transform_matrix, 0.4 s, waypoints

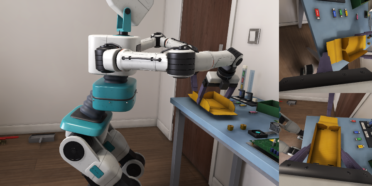R 501 -47 38, -11 53 -84, 98 21 0, 113. L 452 154 21, 12 -48 -87, 21 -84 50, 0. Base. Camera 259 -1160 328, -8 97 -24, 99 10 5
right matrix: -0.178 0.978 -0.112 0.501 0.822 0.210 0.529 -0.047 0.541 0.002 -0.841 0.038; gripper: 0.113
left matrix: 0.971 0.206 0.118 0.452 0.238 -0.843 -0.483 0.154 0.000 0.497 -0.868 0.021; gripper: 0.000
base: 0.000 0.000 0.000

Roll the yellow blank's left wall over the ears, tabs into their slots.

right matrix: -0.176 0.978 -0.113 0.500 0.821 0.209 0.532 -0.045 0.544 0.000 -0.839 0.019; gripper: 0.110
left matrix: 0.971 0.205 0.121 0.456 0.238 -0.841 -0.486 0.135 0.002 0.501 -0.865 0.041; gripper: 0.036
